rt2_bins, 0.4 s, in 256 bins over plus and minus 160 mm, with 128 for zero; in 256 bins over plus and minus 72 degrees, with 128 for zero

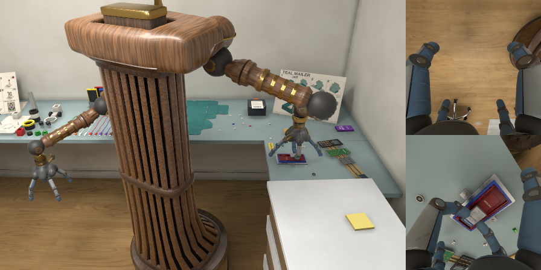R 437 -508 817, 0 -1 -100, 87 50 0, 27, tips 0 -23 163, 132 0 168, 0 24 163, -132 0 168. L -334 622 662, 0 0 -100, 96 -27 0, 195, tips 0 110 179, 110 0 179, 0 -110 179, -110 0 179. Base. Camera -1053 -931 1866, 70 48 -52, 54 -84 -4

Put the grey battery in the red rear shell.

0 122 155 125 128 128 127 239 128 128 128 128 128 128 128 128 128 128 128 128 128 128 128 128 128 128 0 128 128 128 128 128 128 128 128 128 128 128 128 128 128 128
